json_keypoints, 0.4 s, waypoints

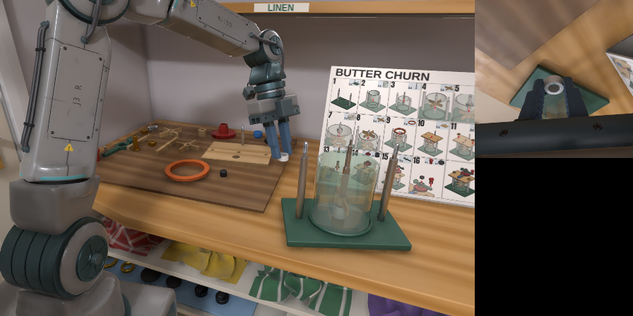R 404 -307 106, -22 -25 -94, 74 -67 1, 24. Base. Camera -259 -333 390, 89 17 -42, 19 -98 0
{"arm": {"points": [430.2, -277.5, 219.1, 387.9, -292.4, 105.7, 420.2, -322.0, 106.0]}, "base": [0.0, 0.0, 0.000]}

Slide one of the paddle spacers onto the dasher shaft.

{"arm": {"points": [372.0, -357.0, 297.2, 330.9, -362.3, 184.1, 338.1, -381.0, 184.1]}, "base": [0.1, 0.0, 0.000]}
